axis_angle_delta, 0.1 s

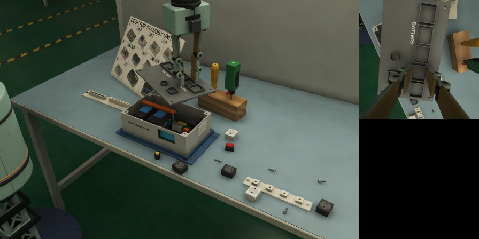R 497 -542 240, 0 -1 -100, 89 -46 1, 40. Base. Camera -357 -1098 759, 68 47 -56, 56 -83 -2

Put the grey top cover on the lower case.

position: -0.9 1.1 -2.8; rotation: 0.07 -0.01 1.00 9.5; gripper: 0.1
base: 0.0 0.0 0.0
